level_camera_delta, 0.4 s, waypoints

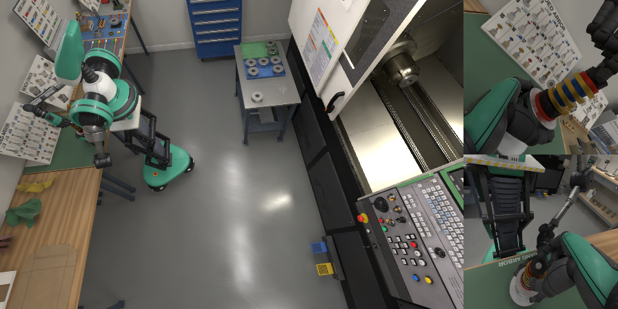R -1203 1154 818, 20 93 29, 82 0 -57, 24, tips 15 19 124, 15 74 125, 7 43 74, -10 40 66, -22 39 59. L -1205 1275 831, -43 3 90, 90 -9 43, 64, tips 14 -10 124, 21 -88 125, 4 -89 125, -13 -92 121, -28 -91 109. Base. Camera 1361, -2 90 43, 100 2 0

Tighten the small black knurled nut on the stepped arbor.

R500500500500502500493t500506500i500494500m500500500r500500500l500500500 L499500498500500500485t503483499i500506500m500503500r500503500l501498499 B500500500
